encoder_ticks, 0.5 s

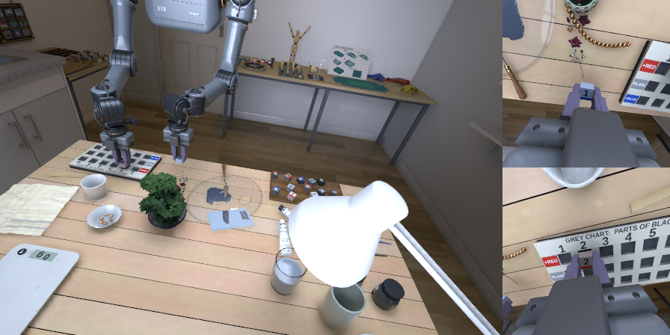R joints 22 -5 -15 65 -27 -87 45, 524 -84 46, 0 0 -100, -4 -100 0, 24. L joints 10 -4 -12 85 -19 -96 28, 471 116 71, 0 0 -100, -4 -100 0, 24. Torso joints 521. Base. Camera 1199 401 616, -80 -1 -59, -10 99 13
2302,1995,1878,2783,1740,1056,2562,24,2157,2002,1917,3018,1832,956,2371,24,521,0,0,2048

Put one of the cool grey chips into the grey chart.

2305,1998,1870,2766,1746,1072,2562,0,2157,2002,1917,3018,1832,956,2371,0,521,0,0,2048
